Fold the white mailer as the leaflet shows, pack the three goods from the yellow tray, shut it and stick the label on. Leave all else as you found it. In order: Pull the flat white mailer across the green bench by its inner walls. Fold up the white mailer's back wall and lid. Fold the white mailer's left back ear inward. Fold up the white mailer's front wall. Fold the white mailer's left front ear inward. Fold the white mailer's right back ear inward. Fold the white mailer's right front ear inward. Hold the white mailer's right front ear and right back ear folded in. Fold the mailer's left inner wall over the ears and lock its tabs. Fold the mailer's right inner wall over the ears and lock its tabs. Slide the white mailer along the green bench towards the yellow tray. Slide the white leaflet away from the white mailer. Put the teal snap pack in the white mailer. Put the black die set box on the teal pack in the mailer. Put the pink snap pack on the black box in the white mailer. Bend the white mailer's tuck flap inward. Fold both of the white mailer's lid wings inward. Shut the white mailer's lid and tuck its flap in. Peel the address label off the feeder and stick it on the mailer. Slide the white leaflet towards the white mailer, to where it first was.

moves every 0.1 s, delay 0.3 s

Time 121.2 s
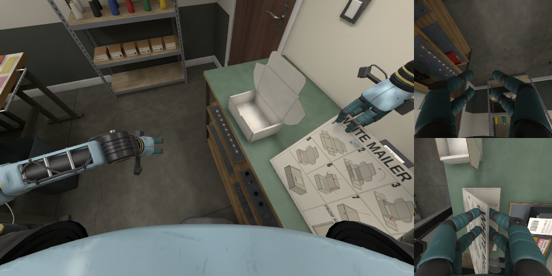C558 R603589317486599496594514531004t519489631i519510631m481510631r481490632e627549246 L446631322502586550400500504030t518523631i519477631m481477631r481523631e380573256 E500558

R500500499t500512494i500481489m500482490r500520490
Ri500481489m500482489r500521489
R500499497
R503499487t500511495m500482490r500519490
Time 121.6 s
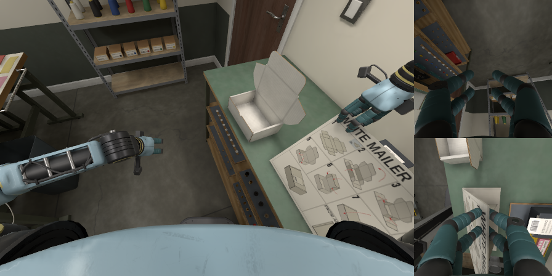C558 R603589317486599496594514531000t519492631i519507631m481507631r481492631e627549246 L446631322502586550400500504030t518523631i519477631m481477631r481523631e380573256 E500558

R507499475i500481489
R510499465
R512499460
R512499459
R512499460e495486459
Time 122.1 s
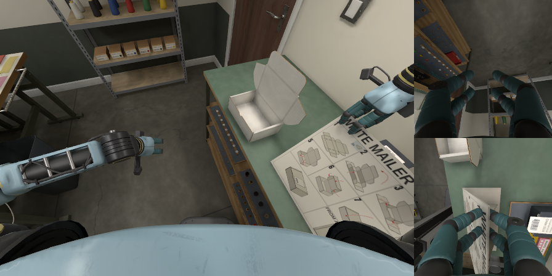C558 R604589314486599496594514531000t519493630i519507631m481507631r481493631e628547242 L446631322502586550400500504030t518523631i519477631m481477631r481523631e380573255 E500558

R512499461e492485460
R512499461e490487461
R512499460
R512499460
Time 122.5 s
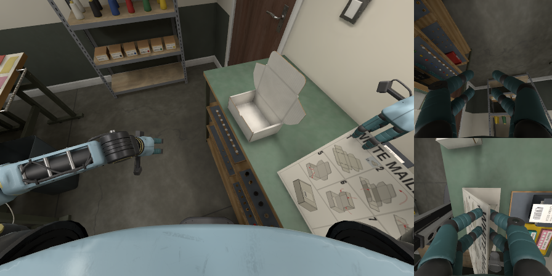C558 R608589302486599496594514531000t519493630i519507631m481507631r481493631e627541228 L446631322502586550400500504030t518523631i519477631m481477631r481523631e380573256 E500558

R512499460
R512499461
R512499461499500499500
R511499463t500507496i500484492m500486493r500514493
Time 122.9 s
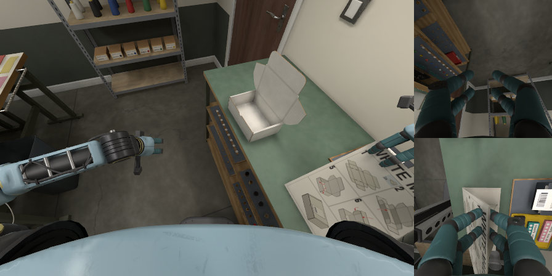C558 R612589289486599496594514531000t519493630i519507631m481507631r481493631e623536215 L446631322502586550400500504030t518523631i519477631m481477631r481523631e380573256 E500558

R508499472t500502499i500495498m500495498r500505498
Rt500499500i500501500m500501500r500499500
Rt500497500i500503500m500503500r500497500
Rt500495500i500505500m500505500r500495500
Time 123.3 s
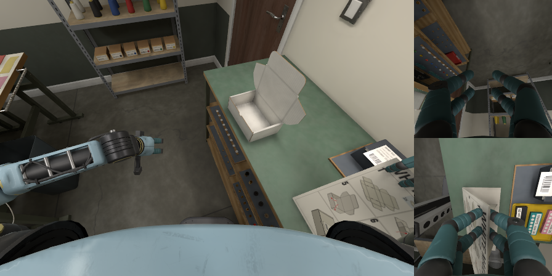C558 R616589277487599496594514531000t519493630i519507631m481507631r481493631e617533203 L446631322502586550400500504030t518523631i519477631m481477631r481523631e380573256 E500558

Rt500487500i500512499m500512499r500487499
Rt500490501r500489500
Ri500507500m500507500r500493500
hold
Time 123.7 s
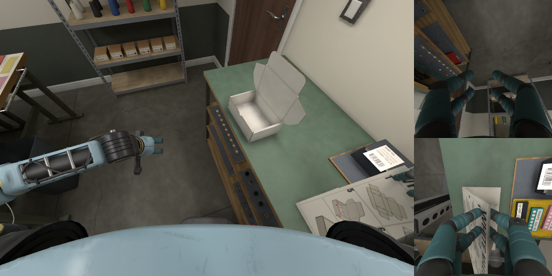C558 R618589273487599496594514531005t519490630i519511632m481511631r481490631e615533200 L446631322502586550400500504030t518523631i519477631m481477631r481523631e380573256 E500558

hold
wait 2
R504488500t500488500i500511500m500512500r500488500
R508476501t500483500i500516500m500516500r500483500e503503504
R512467502r500485500
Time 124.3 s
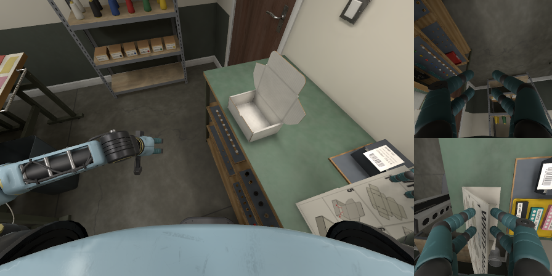C558 R618589273487599496594514531024t519480631i519520631m481520631r481480631e615533200 L446631322502586550400500504030t518523631i519477631m481477631r481523631e380573256 E500558

R517467502
R532478500501500498500
R548491497501500496500
R561501494502500494500
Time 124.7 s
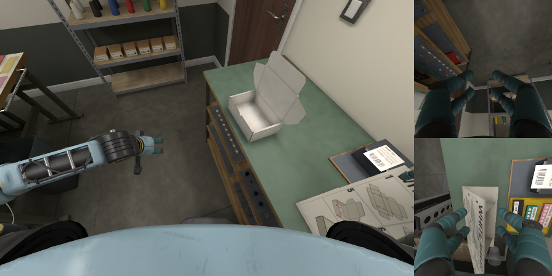C558 R620581274487599496594514531053t519465631i519534632m481534631r481466631e616533201 L446631322502586550400500504030t518523631i519477631m481477631r481523631e380573256 E500558

R567505493502500493500
R568508492502500492500
R567511491502500492500
R562519490502500493500
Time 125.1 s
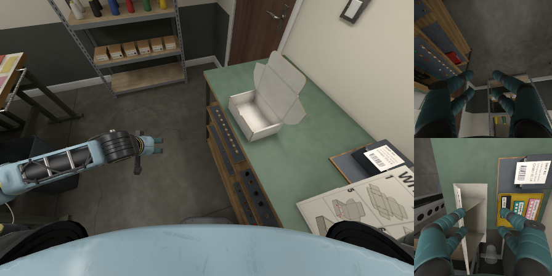C558 R636578274490599497595510531057t519463631i519536631m481536631r481464631e617533203 L446631322502586550400500504030t518523631i519477631m481477631r481523631e380573256 E500558

R557528488501500494500
R549539486
R542549484
R537555483
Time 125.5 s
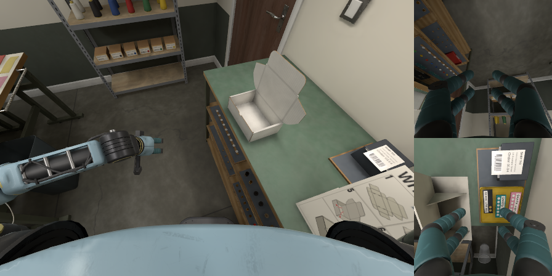C558 R657582271496600500595503531057t519463631i519536631m481536631r481464631e619533206 L446631322502586550400500504030t518523631i519477631m481477631r481523631e380573256 E500558

R534559483
R529561485501499498500
R523563487
R515566491
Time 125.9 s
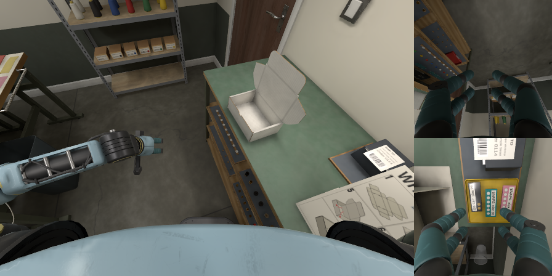C558 R671598267498600500595502531057t519463631i519536631m481536631r481464631e621536210 L446631322502586550400500504030t518523631i519477631m481477631r481523631e380573256 E500558

R508564494
R503547497
R500526498
hold
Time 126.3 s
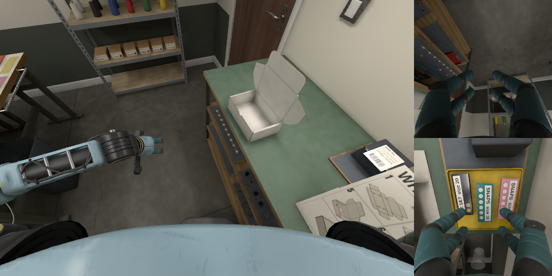C558 R678619264499600500595501532057t519463631i519536631m481536631r481464631e624541214 L446631322502586550400500504030t518523631i519477631m481477631r481523631e379573256 E500558

hold
hold
hold
R501511499
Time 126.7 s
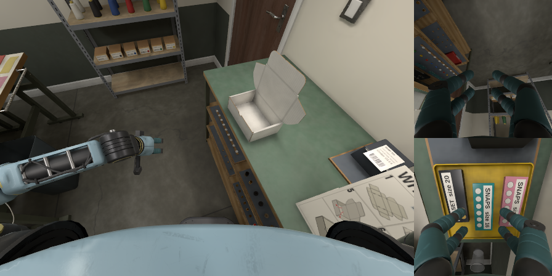C558 R679628263500600500595500532057t519463631i519536631m481536631r481464631e625543218 L446631322502586550400500504030t518523631i519477631m481477631r481523631e379573256 E500558

R502522499
R503532499
R503533499
R502528499
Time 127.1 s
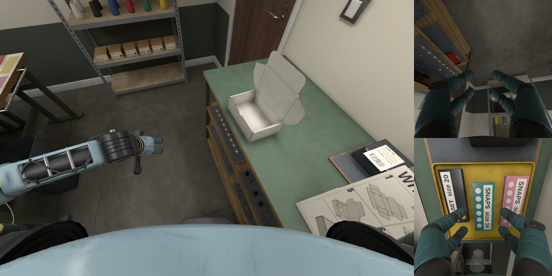C558 R679629263500600500595500532057t519463631i519536631m481536631r481464631e625544218 L446631322502586550400500504030t518523631i519477631m481477631r481523631e380573256 E500558

R501522498
R500517499
R499514499
R499509499
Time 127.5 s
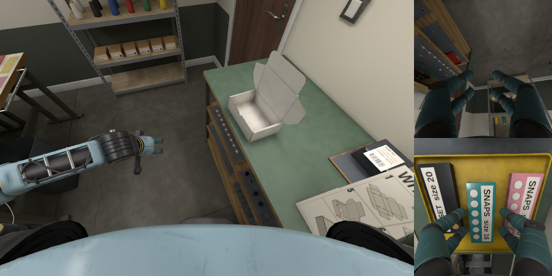C558 R680641263500600500595500532057t519463631i519536631m481536631r481464631e626547223 L446631322502586550400500504030t518523631i519477631m481477631r481523631e379573256 E500558

hold
Rm500501500
Rt500511500i500489500m500489500r500511500
Rt500508499i500488498m500488498r500512498
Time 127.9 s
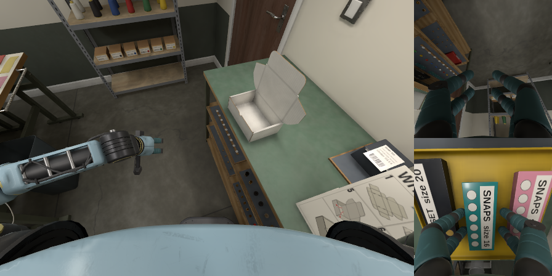C558 R681644263500600500595500532056t519463631i519536631m481536631r481464631e627549226 L446631322502586550400500504030t518523631i519477631m481477631r481523631e380573256 E500558

Rt500516496i500475494m500475494r500525494
Rt500522493i500466488m500467488r500533488
R500499499t500521494i500468489m500468489
R499491499r500531489
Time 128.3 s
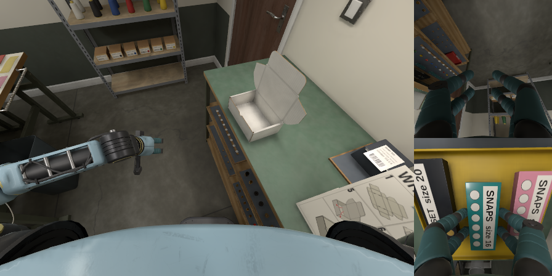C558 R681644263500600500595500532046t519469631i519532631m481531631r481469631e628549226 L446631322502586550400500504030t518523631i519477631m481477631r481523631e380573256 E500558

R499483499t500519495e499498487
R499476499
R499466499
R498454498
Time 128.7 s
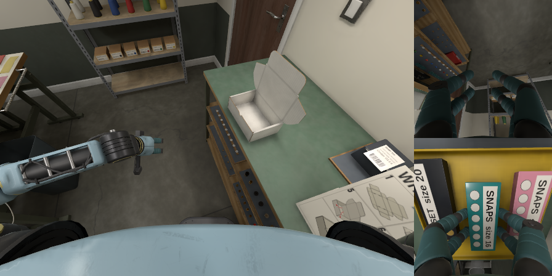C558 R681644263500600500595500532043t519471630i519530630m481530630r481471630e627548226 L446631322502586550400500504030t518523631i519477631m481477631r481523631e380573256 E500558

R497444500
R494441503
R487449513
R476464526
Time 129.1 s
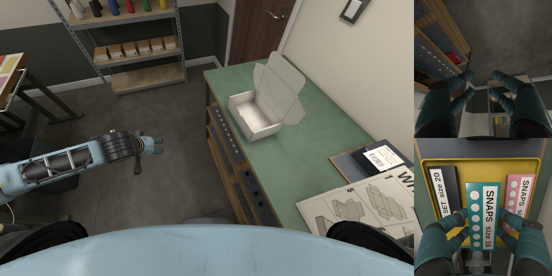C558 R680635263500600500595500532043t519471630i519530630m481530630r481471630e626547220 L446631322502586550400500504030t518523631i519477631m481477631r481523631e380573256 E500558

R466479538499499500500
R458490548
R454495552
R453497554500499501500
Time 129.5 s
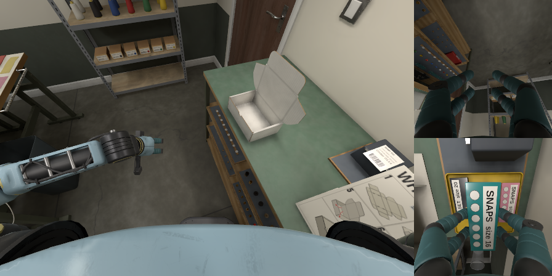C558 R676617268500600501595499532043t519471630i519530630m481530630r481471630e624542215 L446631322502586550400500504030t518523631i519477631m481477631r481523631e380573256 E500558

R452497554501499501500
R452497553
R452498553501499500500
R452498553
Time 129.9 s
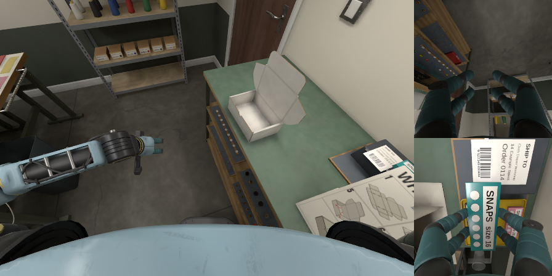C558 R664616282501600499595500533043t519471630i519530630m481530630r481471630e625542219 L446631322502586550400500504030t518523631i519477631m481477631r481523631e380573256 E500558

R452498552501498500500
R451498549
R448498541
R444498530
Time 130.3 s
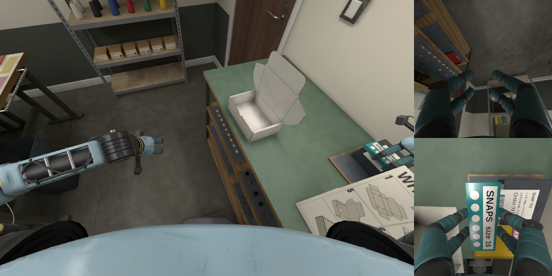C558 R648615300500600500594500534043t519471630i519530630m481530630r481471630e627544228 L446631322502586550400500504030t518523631i519477631m481477631r481523631e380573256 E500558

R441498517
R437499504
R434500494
R431500487
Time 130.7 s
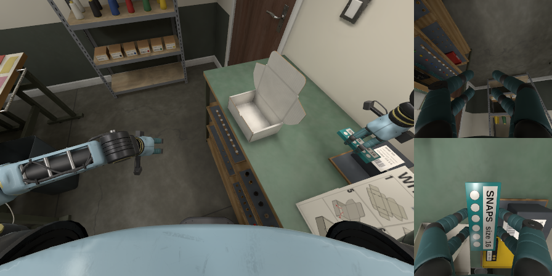C558 R630615315501600500594499535043t519471630i519530630m481530630r481471630e628548239 L446631322502586550400500504030t518523631i519477631m481477631r481523631e380573256 E500558

R430500484
R430500483
R431501485
R434501489
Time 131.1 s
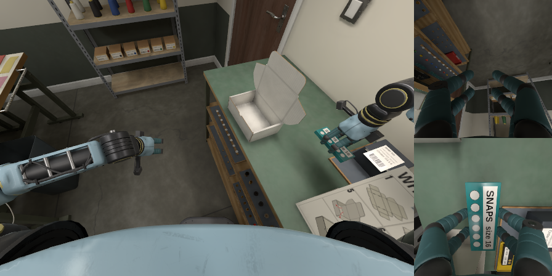C558 R608615315501600501594499535043t519471630i519530630m481529630r481471630e628549241 L446631322502586550400500504030t518523631i519477631m481477631r481523631e380573256 E500558

R439502499
R447503513e491513543
R456504529
R465505545
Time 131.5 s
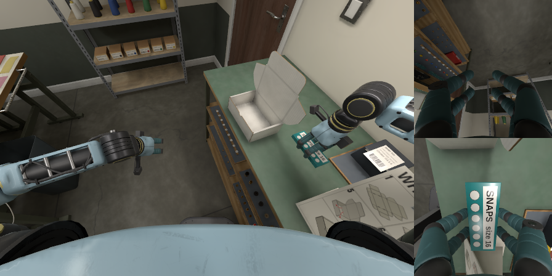C558 R586615311501600501594499535043t519471630i519530630m481529630r481471630e628551245 L446631322502586550400500504030t518523631i519477631m481477631r481523631e380573256 E500558

R471505556
R474506563
R475506565
R476506566
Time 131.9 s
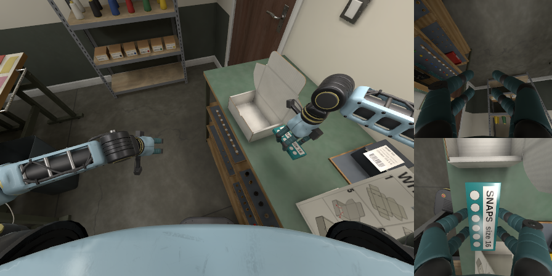C558 R572617320501600500594500535043t519471630i519530630m481529630r481471630e623556261 L446631322502586550400500504030t518523631i519477631m481477631r481523631e380573256 E500558

R476506566
R477506566e449504548
R477506567e443501545
R477506567e434500543
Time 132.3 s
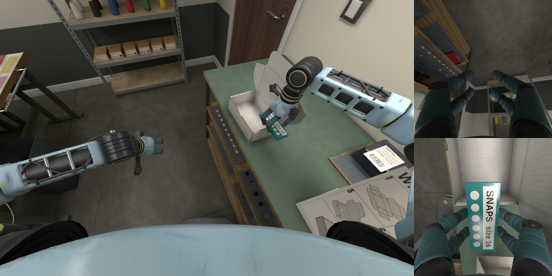C558 R564619342500600499594500535043t519471630i519530630m481529630r481471630e612561279 L446631322502586550400500504030t518523631i519477631m481477631r481523631e380573255 E500558

R481505555e440499533
R488503534
hold
hold
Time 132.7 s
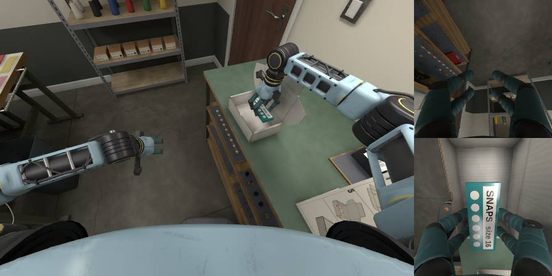C558 R556621364500600498594500535043t519471630i519530630m481529630r481471630e594562294 L446631322502586550400500504030t518523631i519477631m481477631r481523631e380573255 E500558

hold
hold
R501521500
R500542500
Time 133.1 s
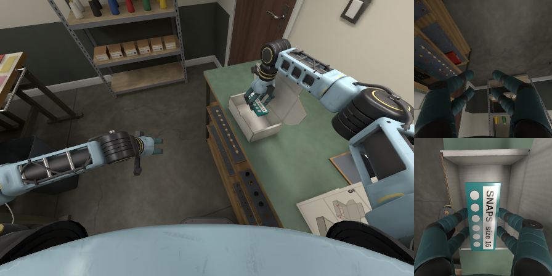C558 R554622370501600500594500535043t519471630i519530630m481529630r481471630e584561299 L446631322502586550400500504030t518523631i519477631m481477631r481523631e380573255 E500558

R501559499
R501561499
R501549498
R501534498t500514497i500476493m500476493r500524493
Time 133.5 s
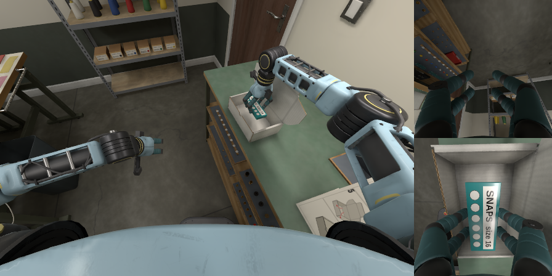C558 R554627370500600500594500535043t519471630i519530630m481529630r481471630e583564299 L446631322502586550400500504030t518523631i519477631m481477631r481523631e380573255 E500558

R501518498t500505499i500492498m500492498r500508498
Rt500499500i500501500m500501500r500499500
Rt500497500i500503500m500503500r500497500
Rt500495500i500504500m500504500r500496500
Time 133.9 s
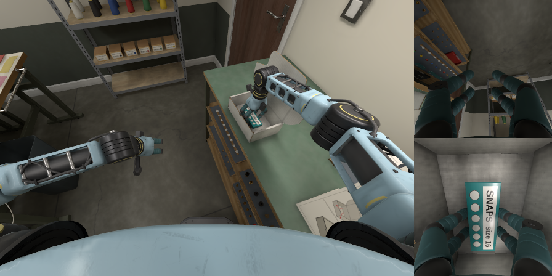C558 R555645370500600500594500535043t519471630i519530630m481530630r481470630e577571299 L446631322502586550400500504030t518523631i519477631m481477631r481523631e380573255 E500558

hold
Rt500498500
Rt500499500i500502500m500502500r500498500
R501495498t500499501r500498501
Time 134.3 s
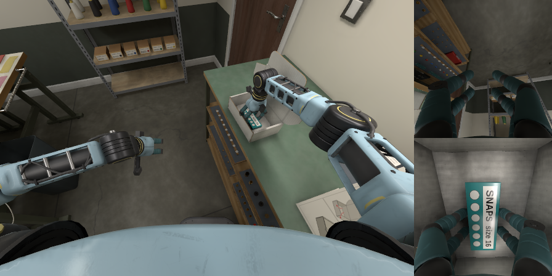C558 R555647370501600500594499535051t519467630i519534630m481533630r481467630e576572299 L446631322502586550400500504030t518523631i519477631m481477631r481523631e380573255 E500558

R501478499t500498501i500501501m500502501
R500457499i500501501e514481502
R500442499e517474503
R500439498
R501454497
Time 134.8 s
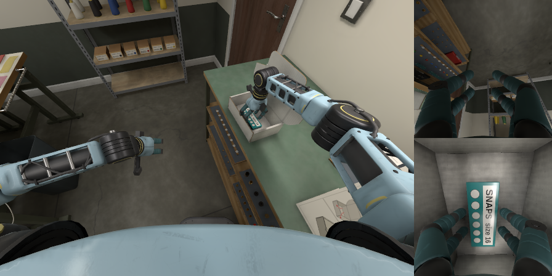C558 R555643370501600501594499535056t519464631i519536631m481536631r481464631e578571298 L446631322502586550400500504030t518523631i519477631m481477631r481523631e380573255 E500558

R500474498499500501500
R501490498
hold
hold
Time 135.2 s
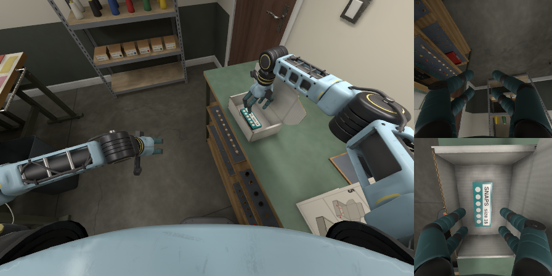C558 R555626370501600501594499535057t519463631i519536631m481537631r481464631e584563299 L446631322502586550400500504030t518523631i519477631m481477631r481523631e380573255 E500558

hold
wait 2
R501499499
hold
hold
